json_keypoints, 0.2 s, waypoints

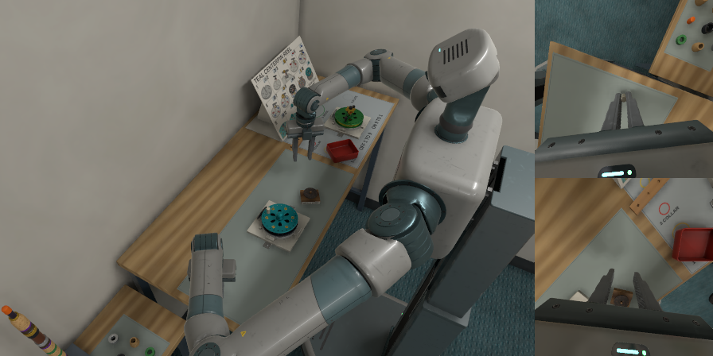R 494 -240 104, 0 0 -100, -79 -61 0, 45. L 490 351 27, 0 0 -100, 88 48 0, 12. Base. Camera 85 754 1139, 33 -59 -73, -87 -49 -1
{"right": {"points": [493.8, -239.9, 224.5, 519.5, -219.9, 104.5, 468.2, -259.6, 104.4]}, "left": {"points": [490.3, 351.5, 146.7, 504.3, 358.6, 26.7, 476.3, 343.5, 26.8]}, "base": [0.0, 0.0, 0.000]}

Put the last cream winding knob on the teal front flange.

{"right": {"points": [493.4, -239.9, 224.7, 519.3, -219.7, 104.8, 468.0, -259.4, 104.6]}, "left": {"points": [480.9, 315.5, 186.7, 489.9, 319.1, 66.7, 471.7, 310.8, 66.7]}}
